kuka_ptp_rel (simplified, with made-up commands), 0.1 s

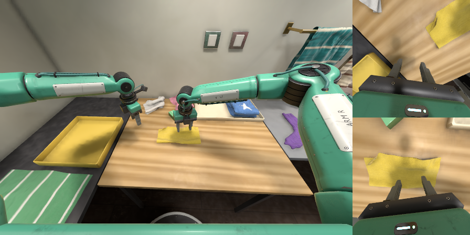R joints 102 21 -112 98 -81 72 62, 567 -42 846, 0 -1 -100, 20 -98 1, 56. L joints 108 43 -112 105 100 -78 10, 577 211 904, 1 0 -100, -75 -66 -1, 50. Torso joints 538. Base. Head 0 43. Camera 139 1 1334, 73 0 -69, 0 -100 0

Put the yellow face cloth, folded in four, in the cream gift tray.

R: PTP_REL {A1 -0.48, A2 -1.05, A3 -0.26, A4 -0.66, A5 -0.28, A6 -0.41, A7 3.52}
